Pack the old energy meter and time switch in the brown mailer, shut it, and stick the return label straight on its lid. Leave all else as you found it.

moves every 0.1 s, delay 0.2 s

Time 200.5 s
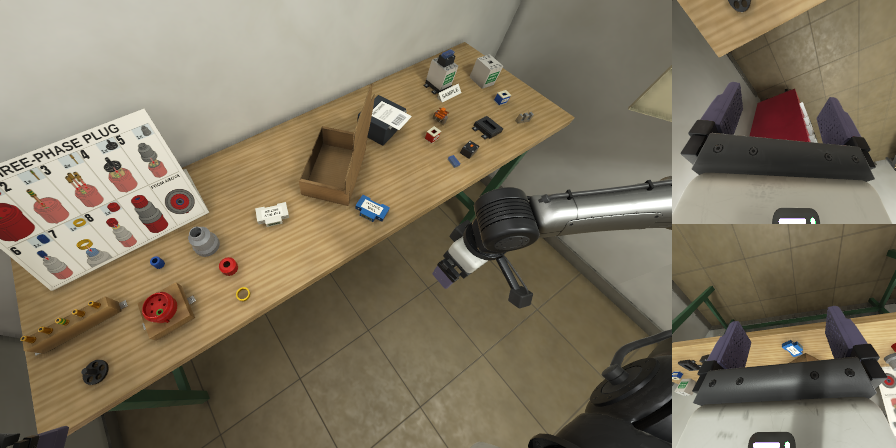C561 R563643307500600500417500444094e641575300 L395628236502599515600498501094e384593149 E467561

hold
B501500503
B502500510
B504500521
B505500533
B507500543
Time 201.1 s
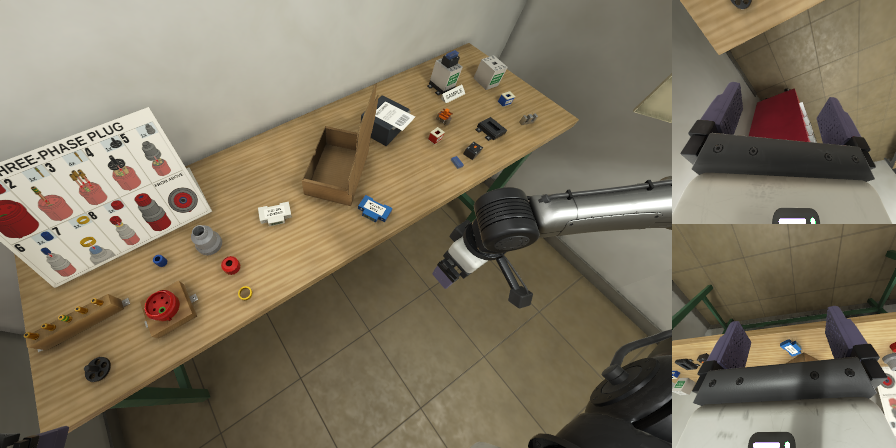C561 R560644308500600500418500443094e638575302 L394628234502599515600498503094e384593146 E467561

B509499552
B511499560
B512499567
B513498573
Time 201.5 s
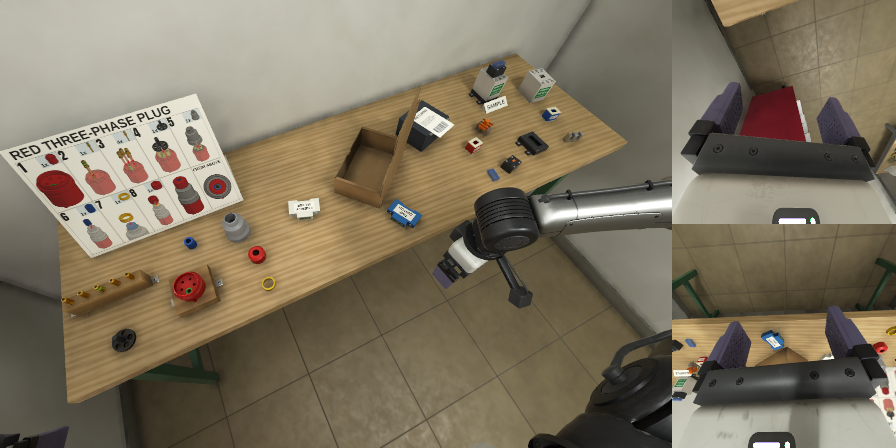C562 R555640306500600500420500441094e633572303 L390625228501599515600498505094e383590140 E467561

B513497578
B513496581
B512495583
B512495583
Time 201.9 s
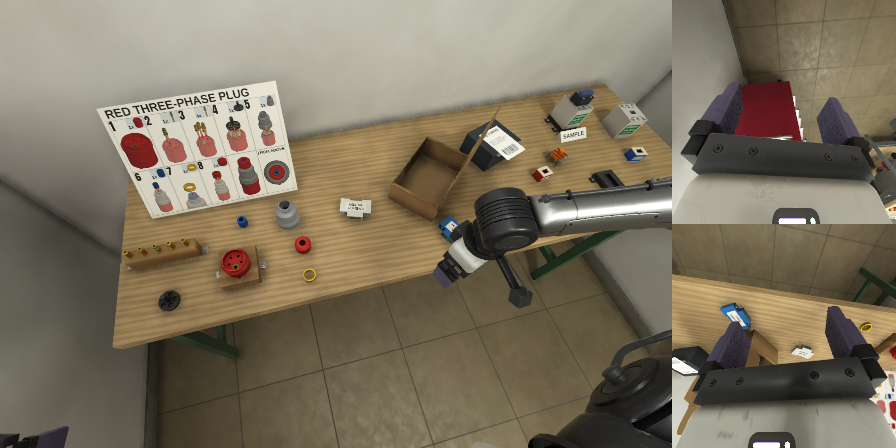C561 R554646308500600500422500437094e637578304 L394631222501599515600498510094e389596138 E467561

B511495581
B510494578
B509494574
B508495569
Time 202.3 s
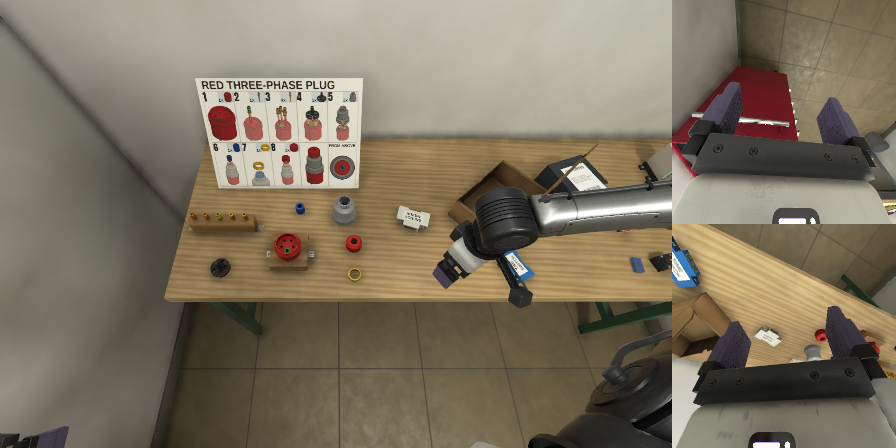C561 R555643312500600500420500441094e633575308 L390628233501599515600498505094e384593145 E467561

B506495562
B505495553
B504496544
B503497535
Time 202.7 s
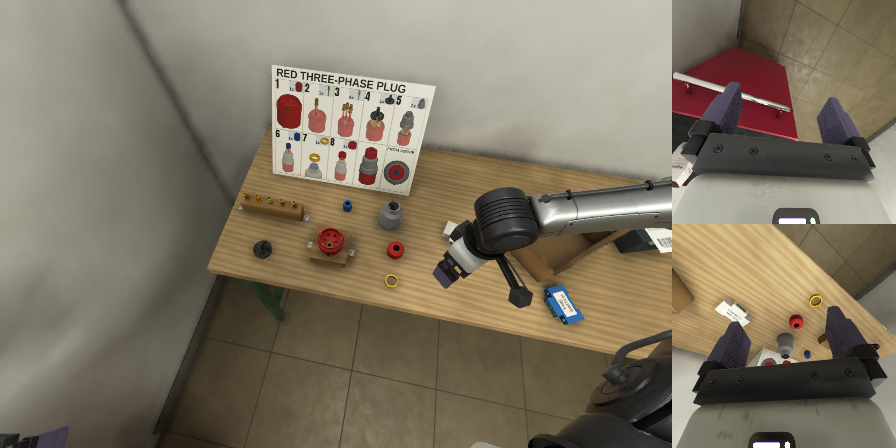C561 R556642308500600500420500440094e636574303 L392627228501599515600498506094e384592143 E467561

B501498524
B501499513
hold
hold
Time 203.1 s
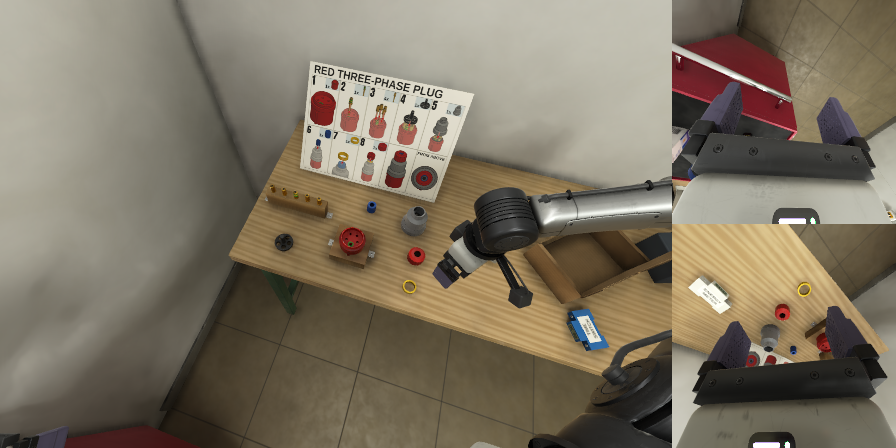C561 R559643302500600500417500445094e637575295 L391628232502599515600498500094e379593145 E467561

hold
hold
hold
hold
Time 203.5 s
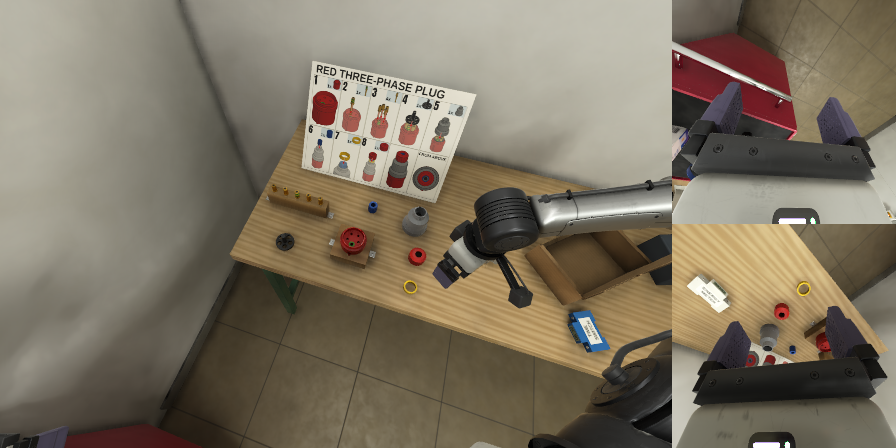C561 R564644305500600500417500445094e642576298 L395629235502599515600498500094e384594148 E467561

hold
R508509508500501500494
R517520517501501501500
R527528520501502502500
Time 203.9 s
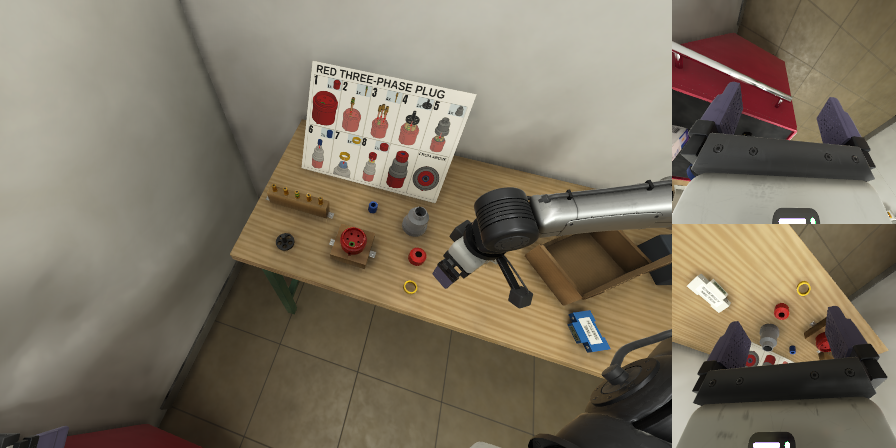C561 R566646308500600500416500446094e642574298 L395629235502599515600498500094e384594148 E467561

R533531517502503502500
R539531508502504502500
R542529496503505502500
R542523482503505502500
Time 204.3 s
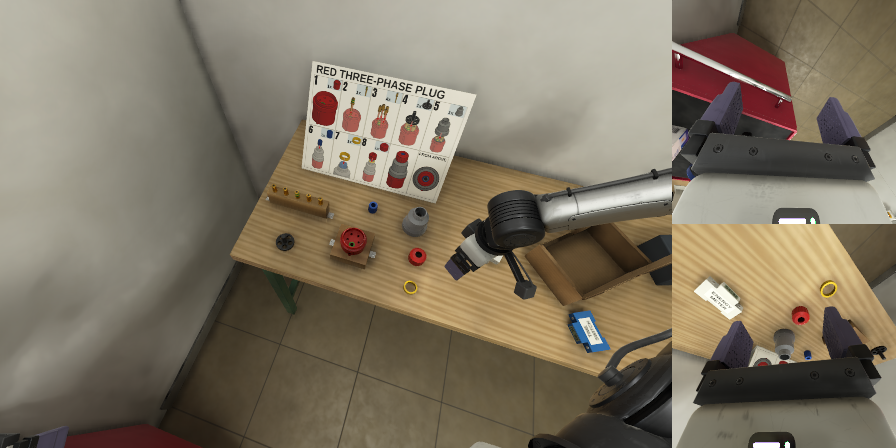C561 R578658313497600502414499449088e640559300 L395629235502599515600498500094e384594148 E467561

R539517471502505502500
R536511464502505502500
R535507460502505502500
R534504458502505501500
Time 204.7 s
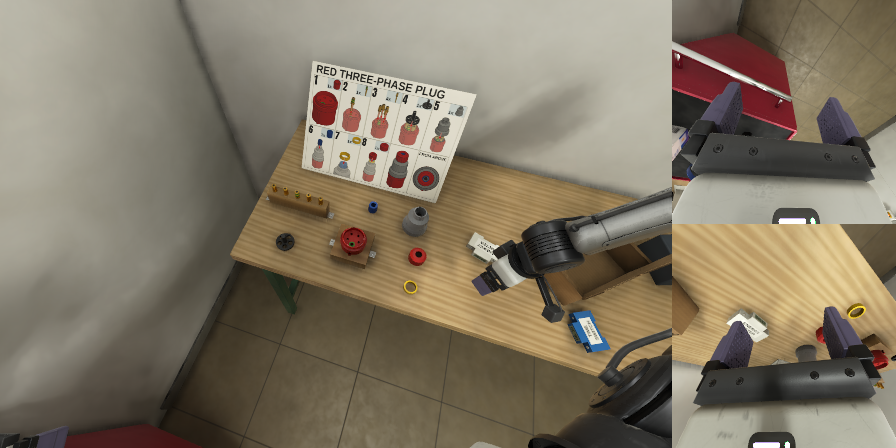C561 R596666301494600507410498456088e640550298 L395629235502599515600498500094e384594148 E467561

R533503457502506501500
R533502458502506500500
R534501458502506500500
R536501459502506500500
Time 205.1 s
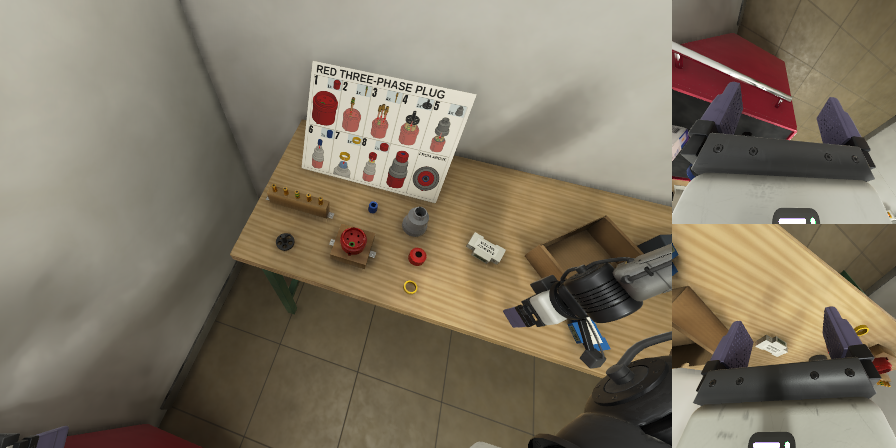C561 R608667285494599510407498462088e644547291 L395629235502599515600498500094e384594148 E467561

R539502461502506500500
R543504467502507500500
R546506474503507500500
R548509485503508500500
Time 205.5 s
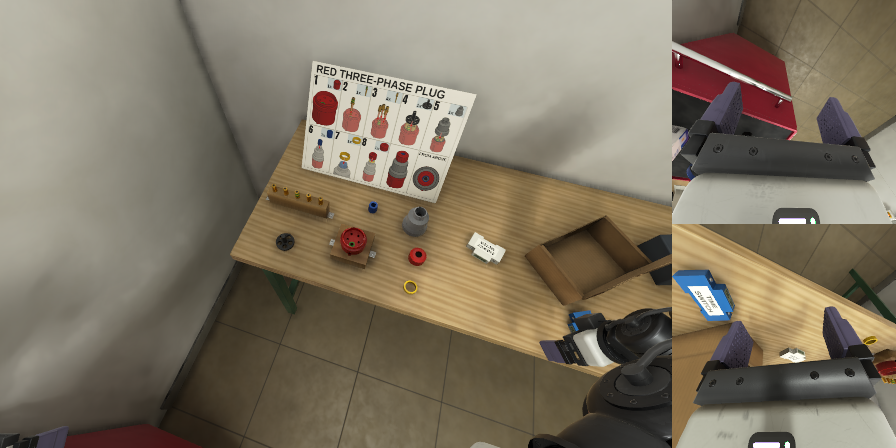C561 R624668270494599514404499471088e649546283 L395629235502599515600498500094e384594148 E467561

R548511496502508500500
R542512507502507500500e506505489
R533511513502505499500
R522509513501504499500
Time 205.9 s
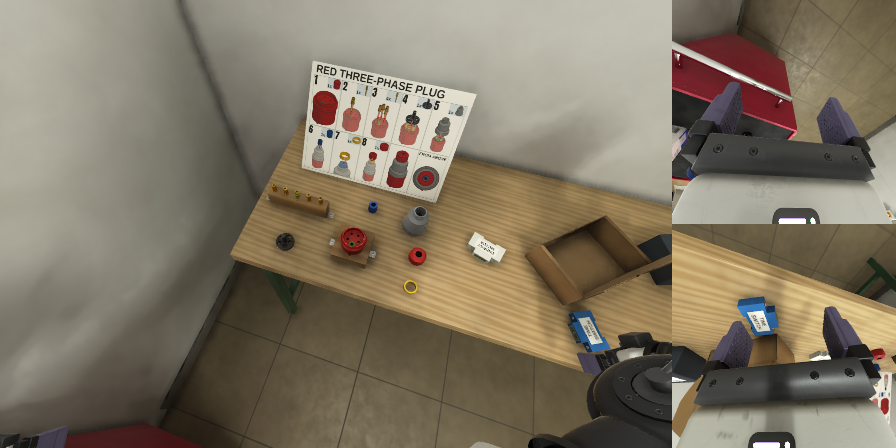C561 R645673268496598519402499482088e652547275 L395629235502599515600498500094e384594148 E467561

R514506509
R507503505
hold
hold
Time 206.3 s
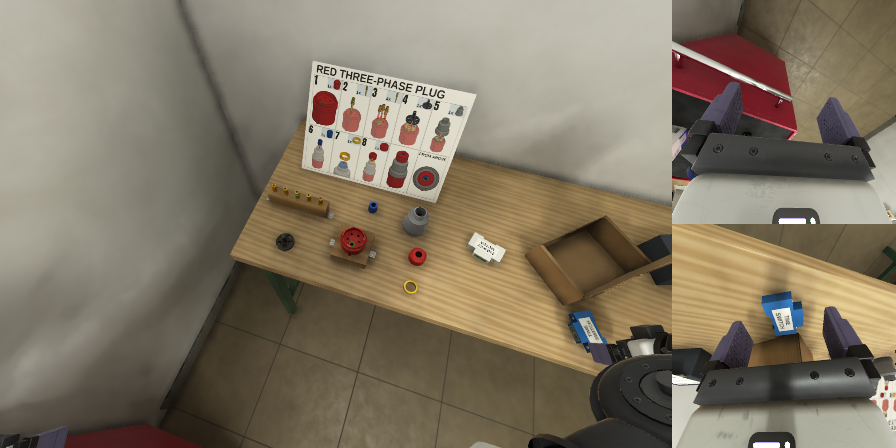C561 R650675271497598519401500485088e653549274 L395629235502599515600498500094e384594148 E467561

hold
E498500
E483499
E454497
E419494
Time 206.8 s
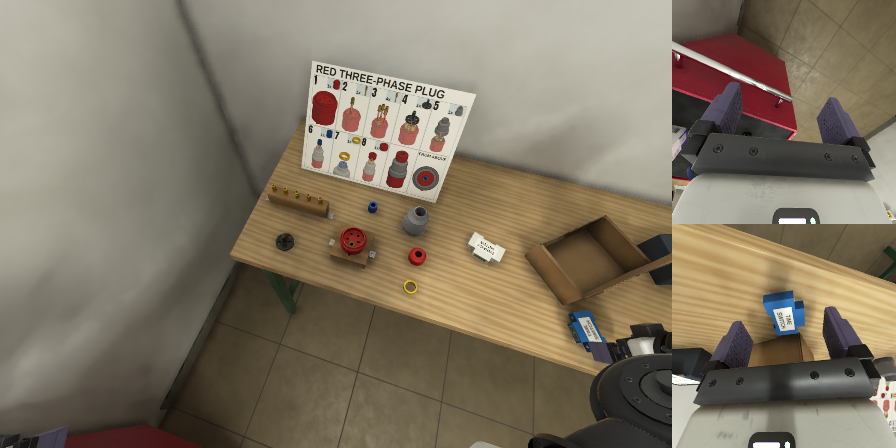C561 R650675272497598519401500485088e653549274 L395629235502599515600498500094e384594148 E465561

E388491
E369490
E365490
E377491
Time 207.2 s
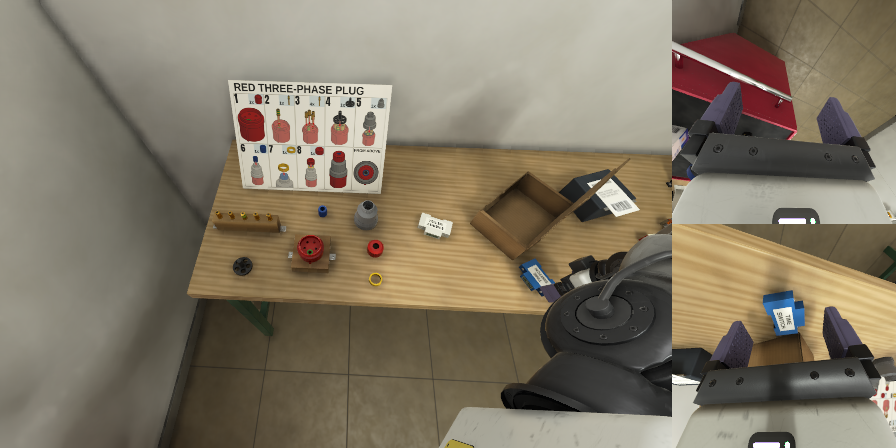C560 R632673309492598518409500459088e634547313 L396627206498599515596498527094e409592119 E443559

E404493
E441495
hold
hold
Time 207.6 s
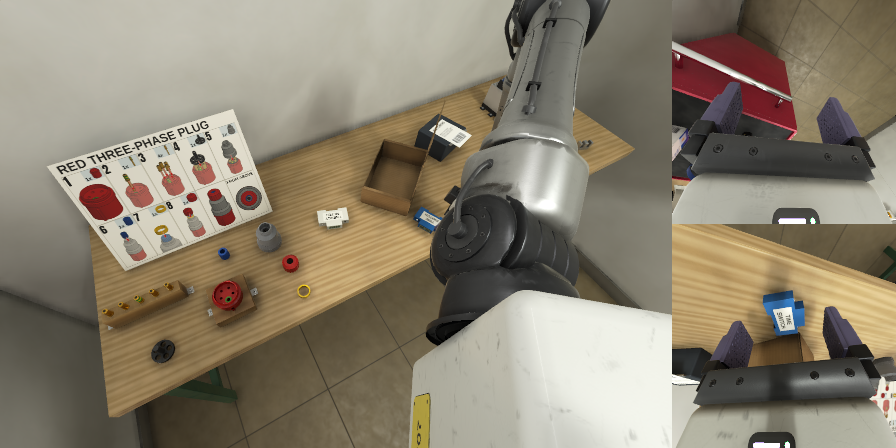C557 R574675364484598512442500419088e574549368 L421629157491599512570498571094e475594087 E416557

hold
hold
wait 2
R492509505500501501500
R484517509500501501484
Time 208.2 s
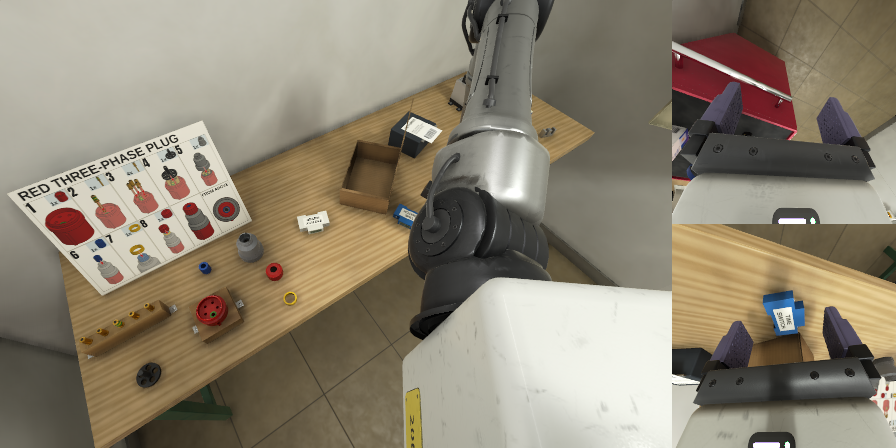C557 R560675371483598510450500413088e560549375 L429629149490599511562498578094e490594086 E415557

R482520509
R486518508
R491517506
R494515504
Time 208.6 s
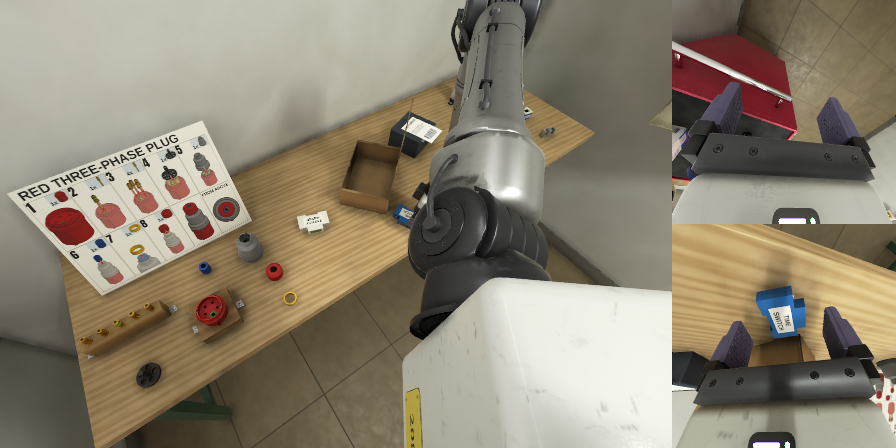C557 R555682374482598510449500414085e556556377 L429629149490599511562498578094e490594086 E415557

R496515503
R497514502501500500460
R498509501501500500460
R500503500500500500460
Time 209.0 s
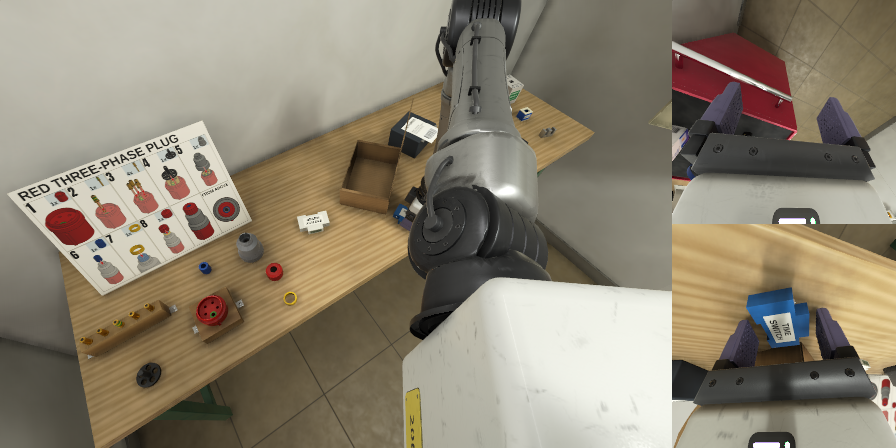C557 R552688376482598510449500414068e552563379 L429629149490599511562498578094e490594086 E415557

R501500500500500500490
R502498499500500500490
R506488496500500500490
R512475494500498499500
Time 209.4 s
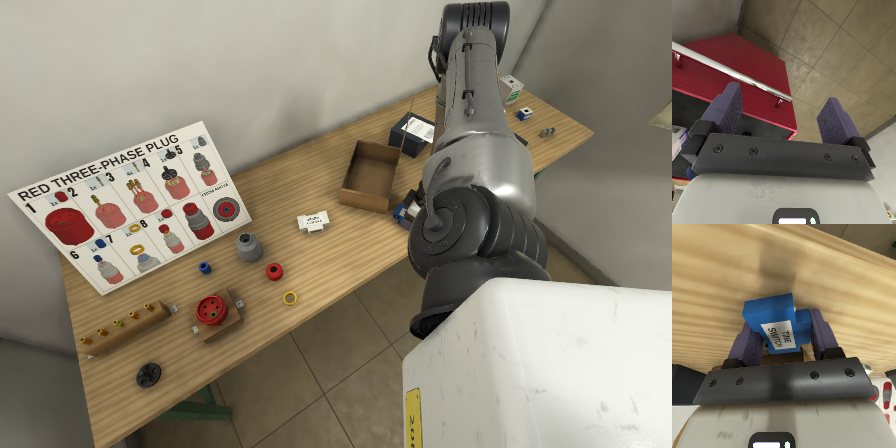C557 R552690376482598511449500414057e551564379 L429629149490599511562498578094e490594086 E415557

R519464493500491496500
R523458493499483493500
R523455495499478491500
R520454500498475491500
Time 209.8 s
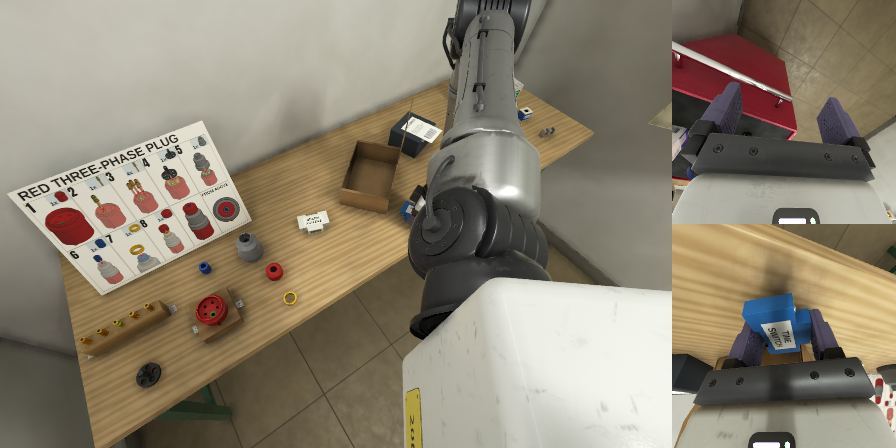C557 R559676373486599508460502408057e558550376 L429629149490599511562498578094e490594086 E415557

R515454505497474491500
R512454510496474490500
R508454514496474490500
R505454517495475491500e550471458
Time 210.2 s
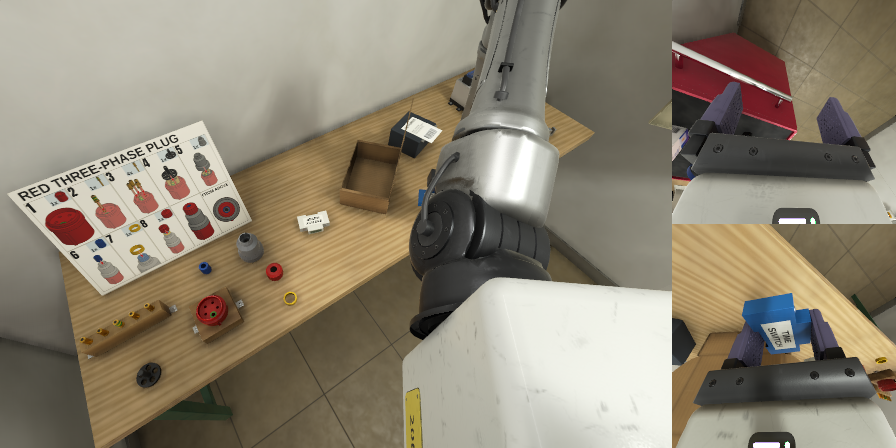C557 R566659374496600503492502400057e564529367 L429629149490599511562498578094e490594086 E415557

R501455520494475492500e542481463
R498456523492475492500
R493457526491474493500
R491458529491474494500
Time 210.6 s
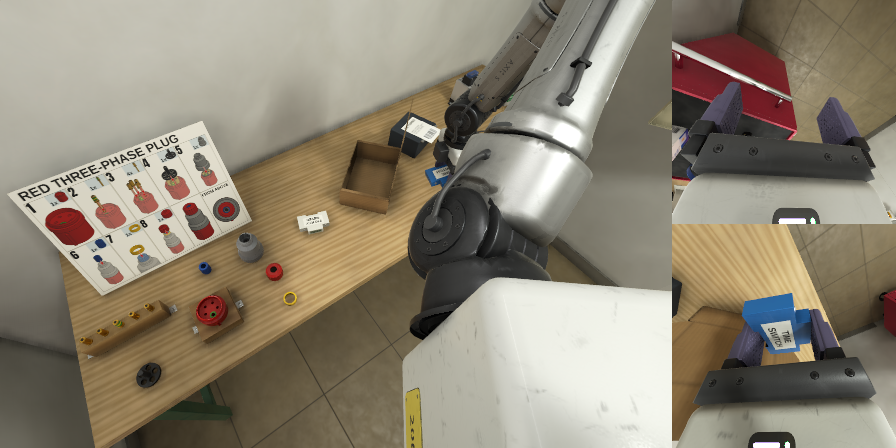C557 R567640381510599496529494404057e579520352 L429629149490599511562498578094e490594086 E415557

R489461530491474495500
R486464532491475495500e495501505
R483467533490475496500e492505510
R481469534490474497500e489508514
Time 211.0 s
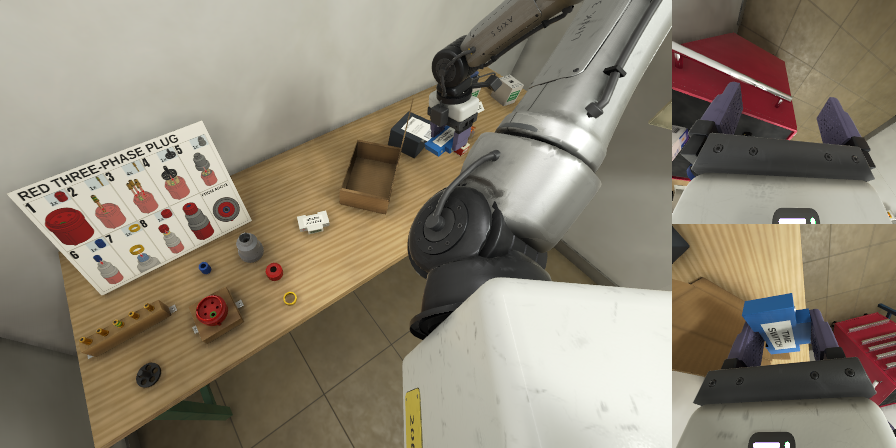C557 R562621395523597489564477426057e579517351 L429629149490599511562498578094e490594086 E415557

R480473533489474498500e486510516
R480476533489474498500e484512518
R479481532489474500500
R478485532490474501500
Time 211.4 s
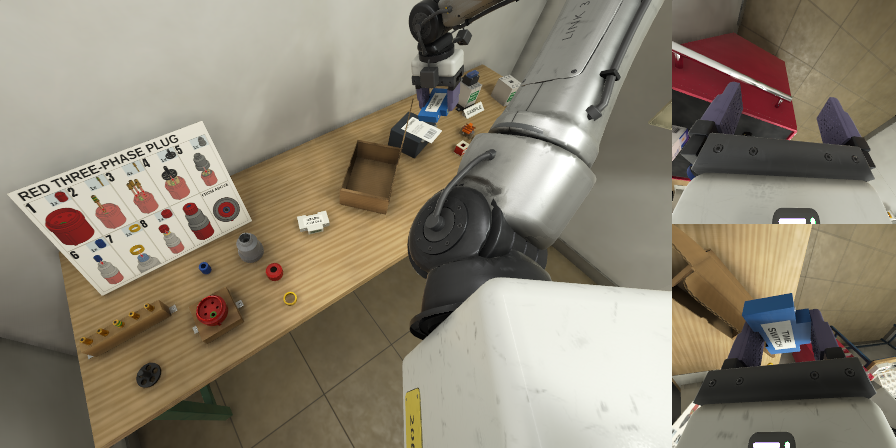C557 R554609409531594483584465459057e573522357 L429629149490599511562498578094e490594086 E415557

R478490529490475502500
R477494527490474502500
R478500525490474503500
R479505523491474504500
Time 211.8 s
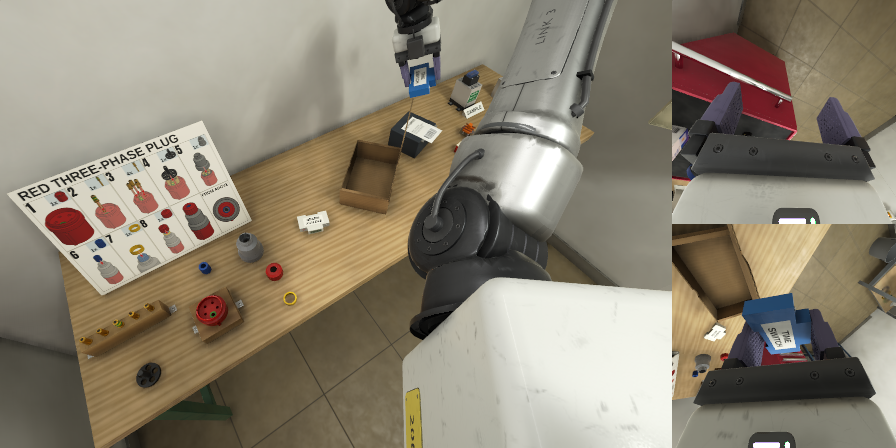C557 R545604422535592482593464498057e566529366 L429629149490599511562498578094e490594086 E415557

R480511519492474505500
R480516515492474506500
R482522511492474507500
R483527508493474507500
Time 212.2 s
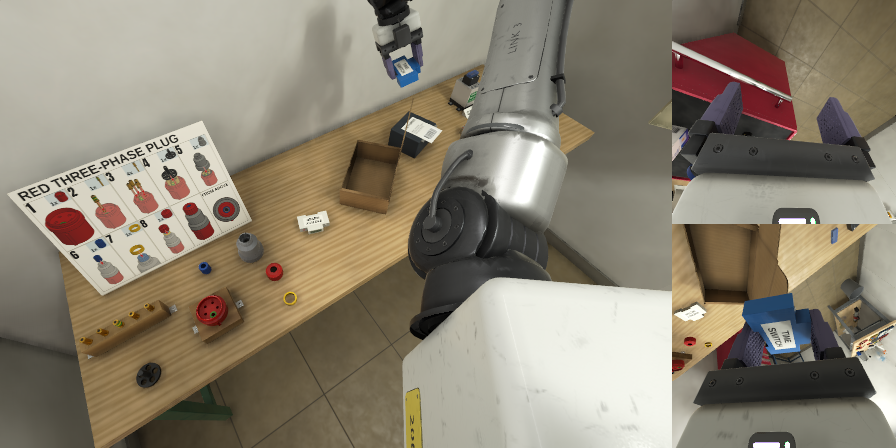C557 R537607429536592483590471533057e559538372 L429629149490599511562498578094e490594086 E415557

R485533503494474508500
R487539499495474508500
R490545494495474508500e501517504
R492549490496475509500e502517504
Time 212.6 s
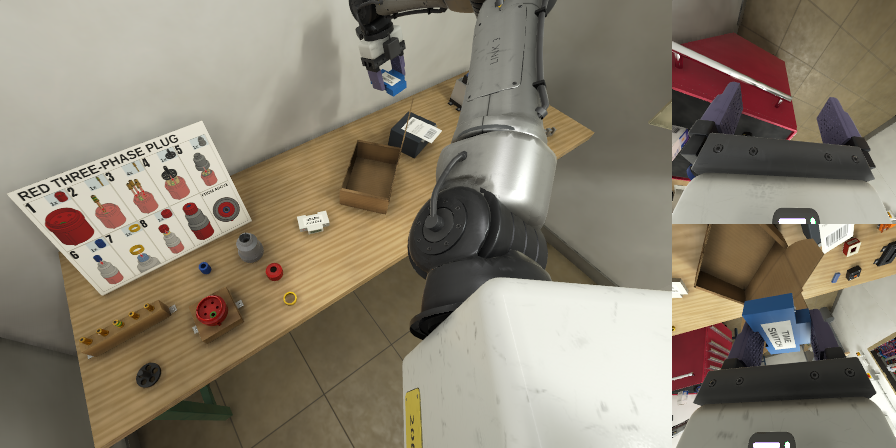C557 R530620432532594486573485566057e556546375 L429629149490599511562498578094e490594086 E415557

R494552486497477509500
R497551484498479508500
R498545483499482506500
R500536485499486505500
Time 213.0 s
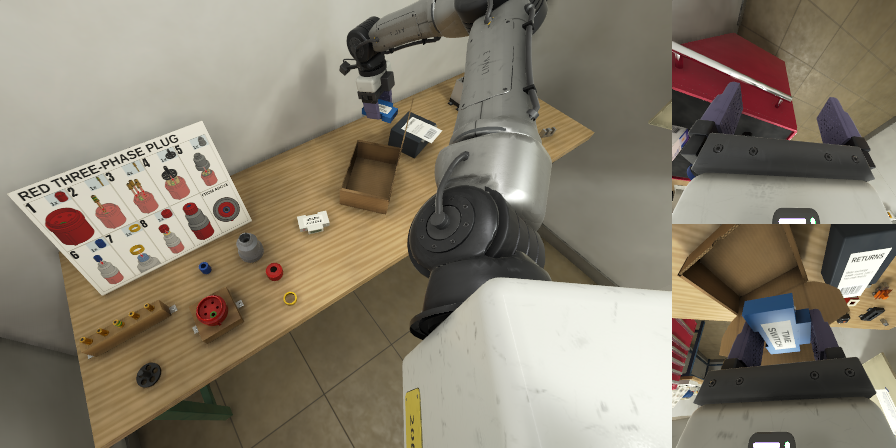C557 R527643427523597492543497590057e556552377 L429629149490599511562498578094e490594086 E415557

R501526489500491503500
R500516493500494502500
R500508497
hold
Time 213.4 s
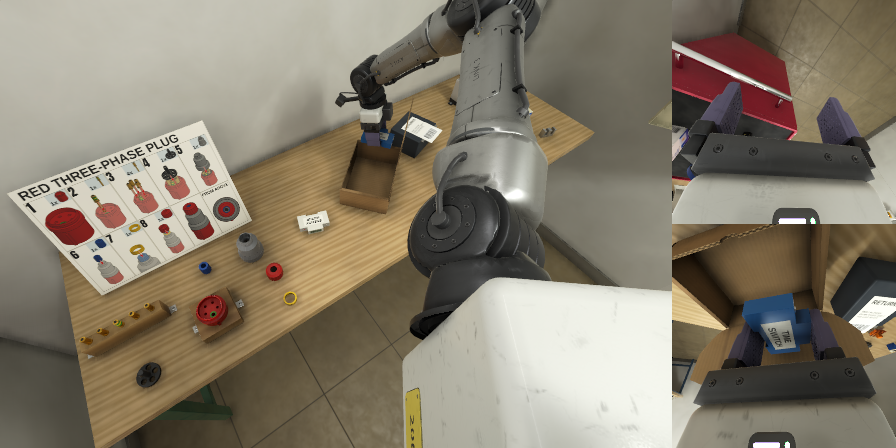C557 R527655422520598495529499596057e555554377 L429629149490599511562498578094e490594086 E415557

hold
hold
hold
hold
R500512500
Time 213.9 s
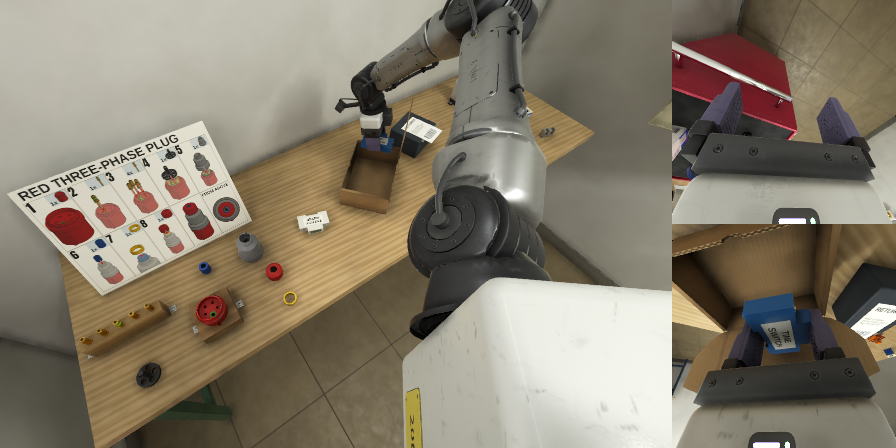C557 R527656421519598495528500596057e555555377 L429629149490599511562498578094e490594086 E415557

R501525500
R500533499
R501533499500499500500
R501533500
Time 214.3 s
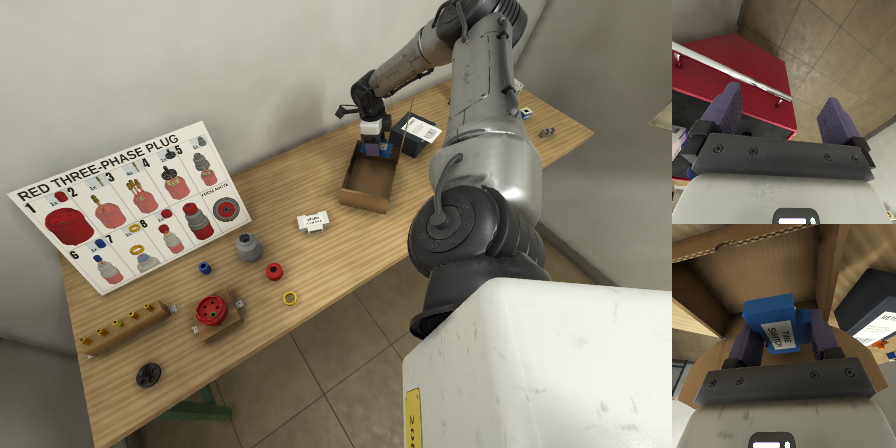C557 R527665421519598494528500596057e551559379 L429629149490599511562498578094e490594086 E415557

R500532500500500500500
R499532500
R500530500
R501524500
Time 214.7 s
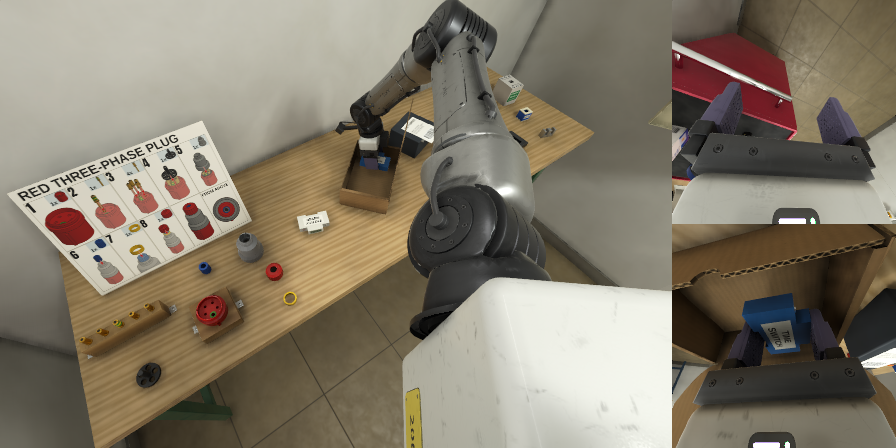C557 R527679421519598494528500596057e544569381 L429629149490599511562498578094e490594086 E415557

R500518500
R500514501
R500512500500500500511
R500507500
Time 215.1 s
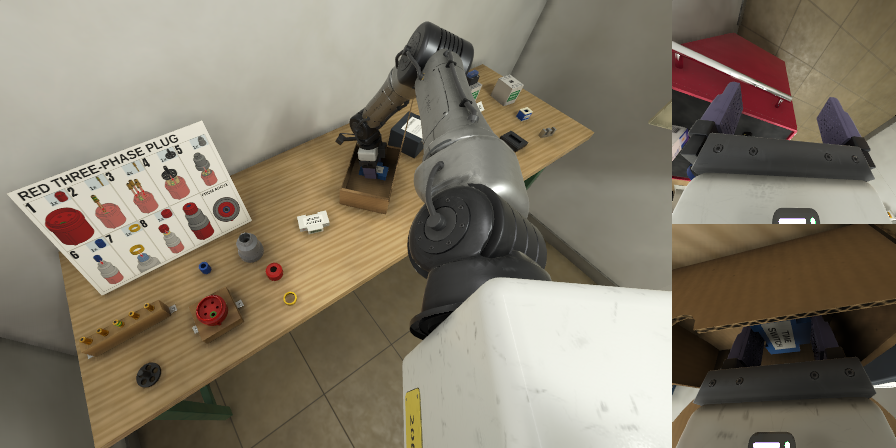C557 R527687421519598494528500596057e539576381 L429629149490599511562498578094e490594086 E415557

hold
hold
hold
hold
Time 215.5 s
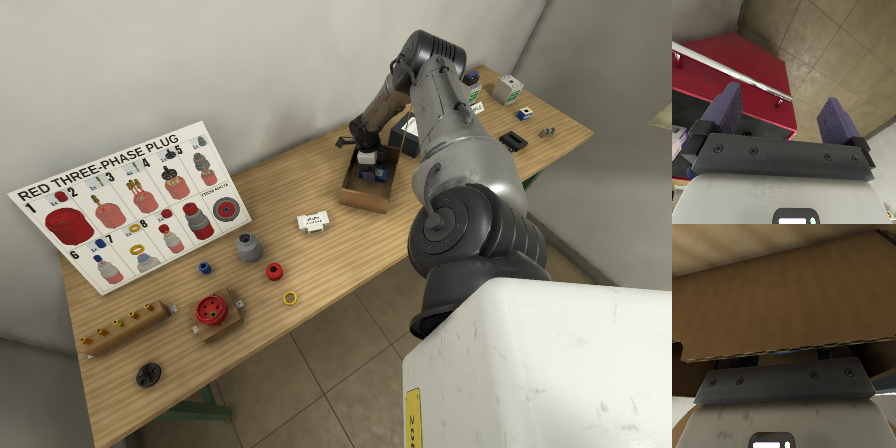C557 R527689421519598494528500596068e538577381 L429629149490599511562498578094e490594086 E415557

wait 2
R500486500
R500471500
R501459501
R498456499500498500520e527468496
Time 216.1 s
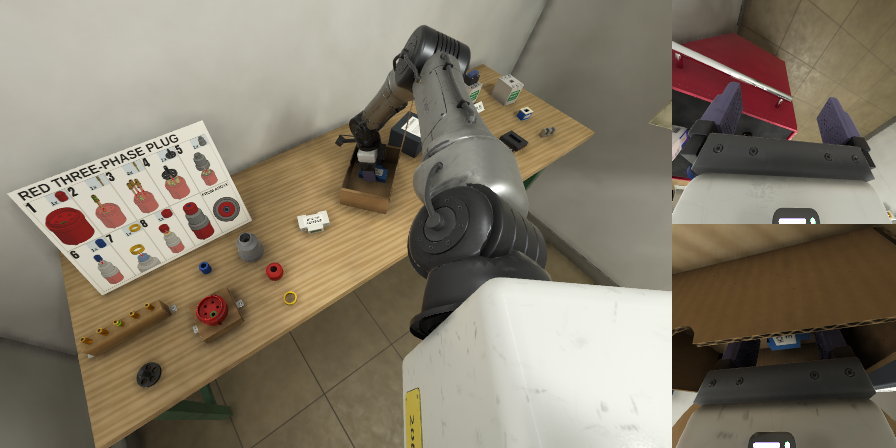C557 R527681421519598495528500596068e541572381 L429629149490599511562498578094e490594086 E415557

R488457493502491499500e525471495
R476462485503485499500e520476495
R465474476503482499500
R458485470502483499500
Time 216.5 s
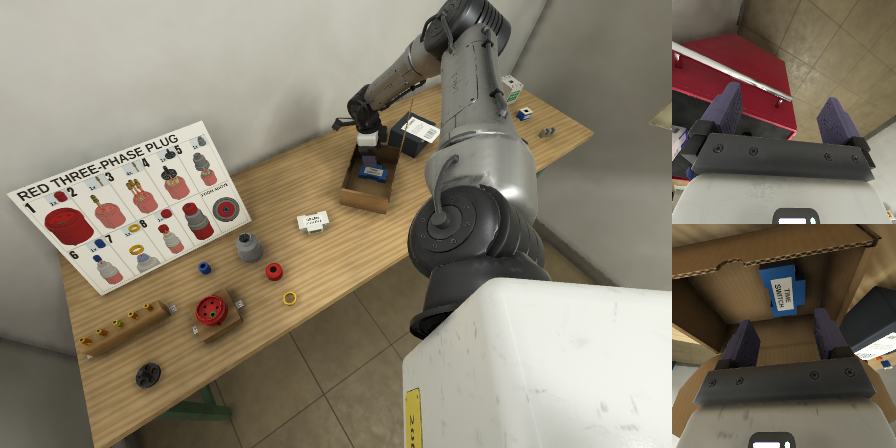C557 R523666418521598500516497599073e551560379 L429629149490599511562498578094e490594086 E415557

R456497465501486500500
R457502463500488500500
R459507462499490501500
R459509461498491501500
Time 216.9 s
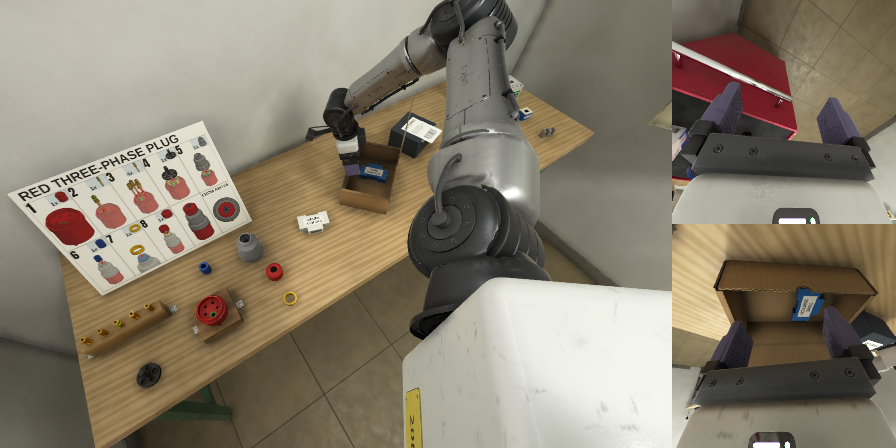C557 R505662405520598506495495600088e549560379 L429629149490599511562498578094e490594086 E415557

R461511461498492501500
R462513460498493502500
R462515460497494502500
R464515461497495502500
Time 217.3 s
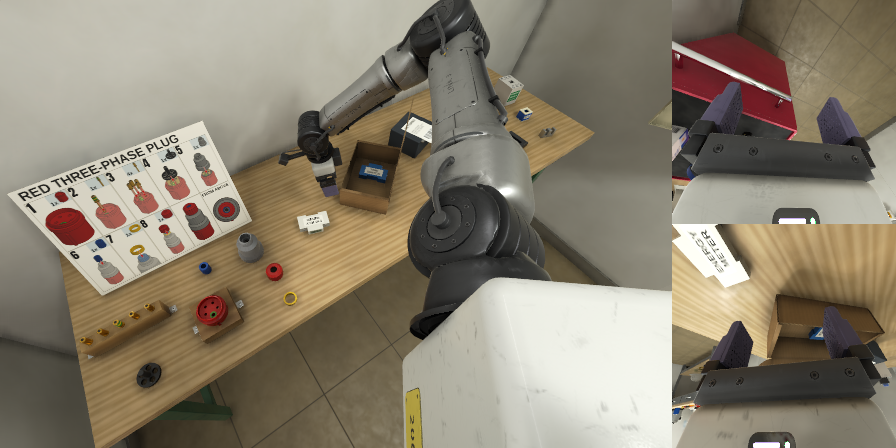C557 R487668386517598506482497598088e541567381 L429629149490599511562498578094e490594086 E415557

R468514465498496502500
R474512470498496501500
R481509478499497501500
R487506485
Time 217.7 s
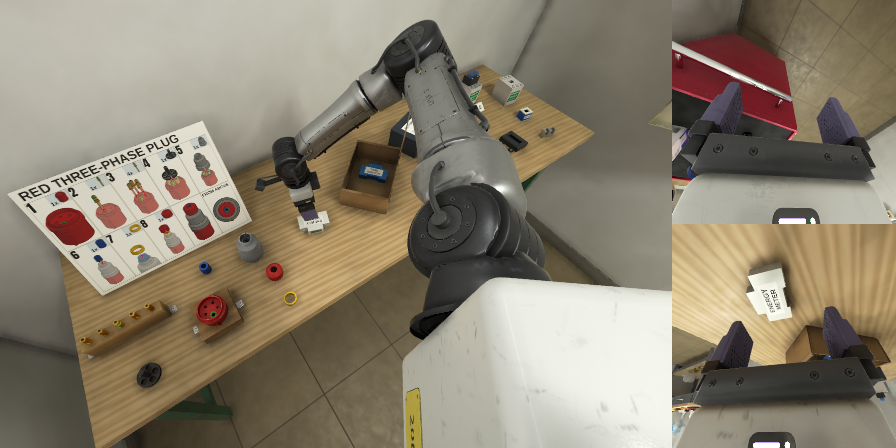C557 R475673374515599504477500597088e532577381 L429629149490599511562498578094e490594086 E415557

R494503493
R499501498499500500500
hold
hold
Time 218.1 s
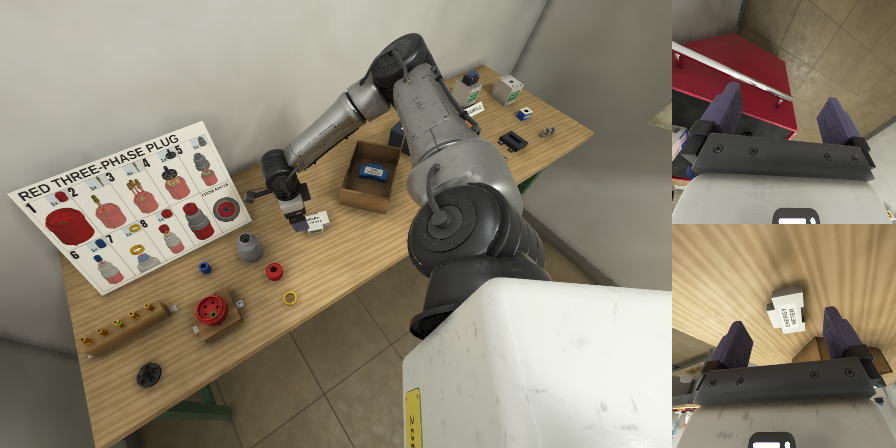C557 R472674370515599504476500597088e529580381 L429629149490599511562498578094e490594086 E415557

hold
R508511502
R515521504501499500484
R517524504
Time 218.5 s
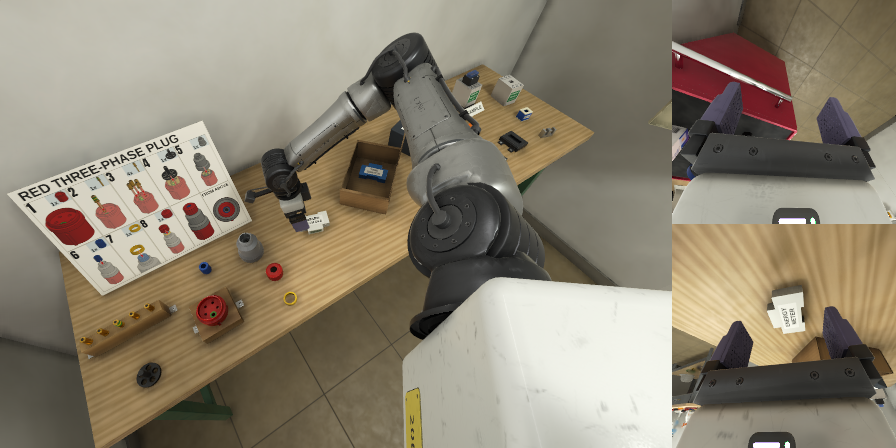C557 R474677370515599504476500597088e529580381 L429629149490599511562498578094e490594086 E415557

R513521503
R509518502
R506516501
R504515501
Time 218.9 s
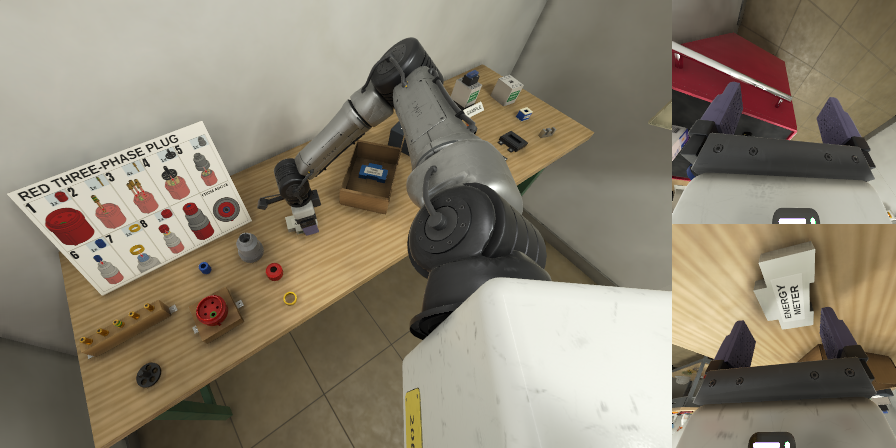C557 R479685372515599504475500597072e529582380 L429629149490599511562498578094e490594086 E415557

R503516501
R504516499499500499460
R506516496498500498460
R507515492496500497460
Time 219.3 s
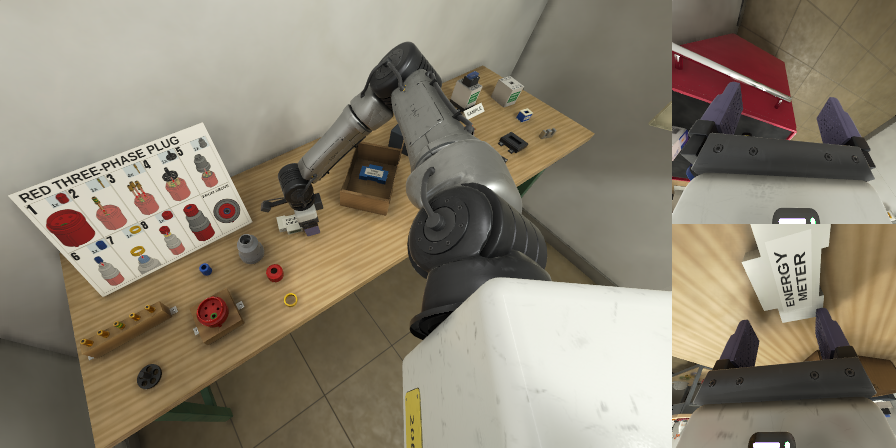C557 R478687373511599507475496597064e529583380 L429630150490599511562498578094e490594086 E415557

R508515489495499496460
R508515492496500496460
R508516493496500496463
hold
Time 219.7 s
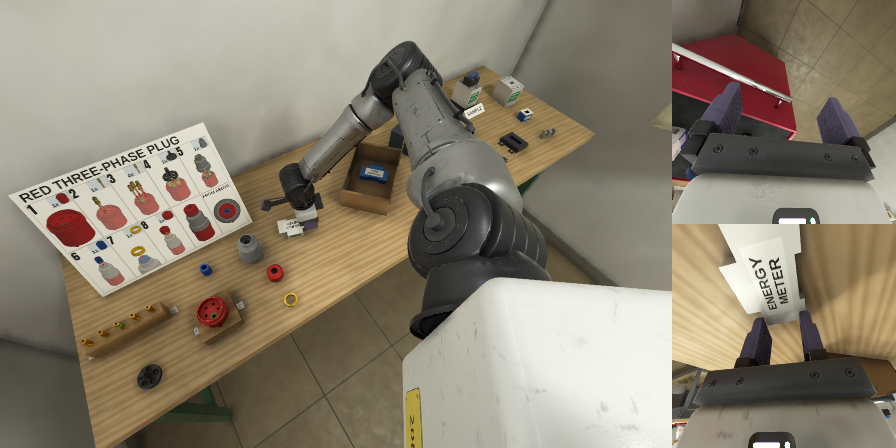C557 R478687373510599507475496597036e530583380 L429630150490599511562498578094e490594086 E415557

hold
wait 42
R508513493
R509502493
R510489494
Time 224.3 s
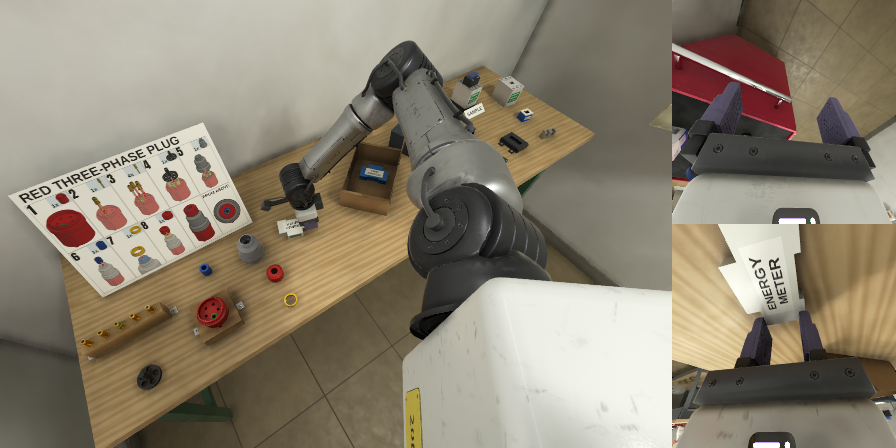C557 R478687373510599507475496597036e530583380 L429629150490599511562498578094e490594085 E415557

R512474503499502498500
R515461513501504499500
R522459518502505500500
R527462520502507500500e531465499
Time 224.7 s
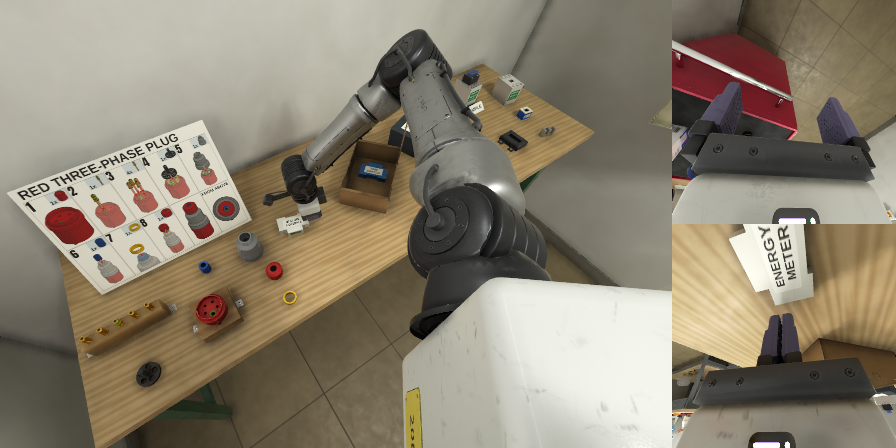C557 R483677375514599505478498597000e535574381 L429629150490599511562498578094e490594086 E415557

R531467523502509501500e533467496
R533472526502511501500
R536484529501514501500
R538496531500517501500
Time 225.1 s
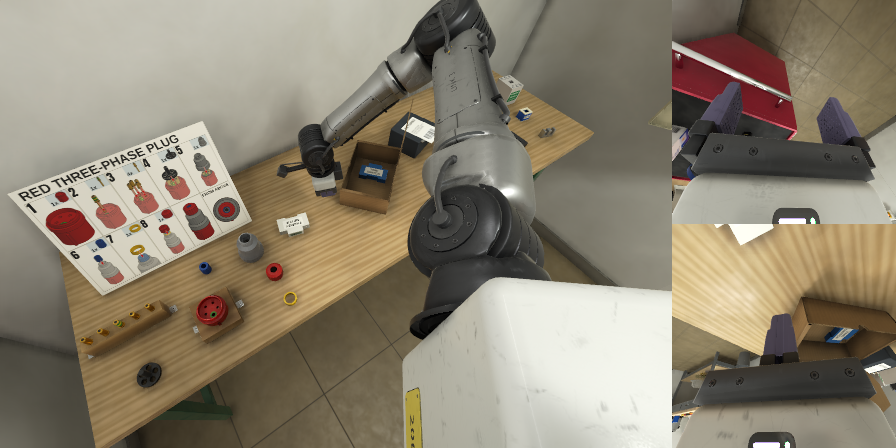C557 R496663384513599507490495599000e549561380 L429629149490599511562498578094e490594086 E415557

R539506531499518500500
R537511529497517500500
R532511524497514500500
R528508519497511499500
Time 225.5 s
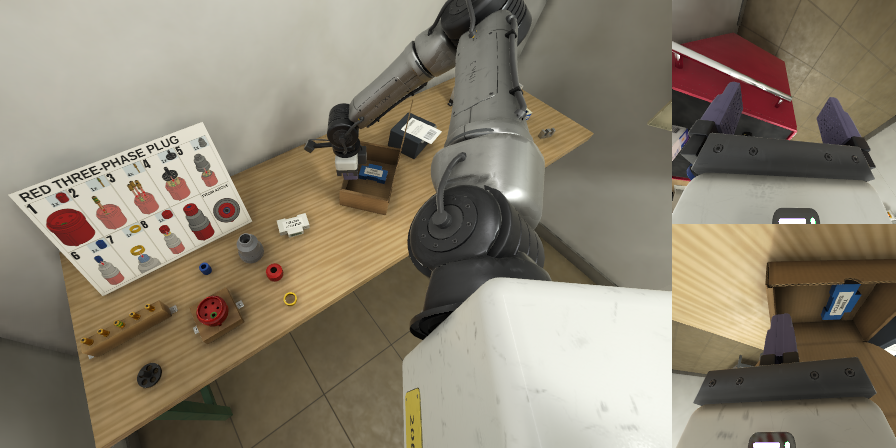C557 R511664396513599501515497599000e554556378 L429630149490599511562498578094e490594086 E415557

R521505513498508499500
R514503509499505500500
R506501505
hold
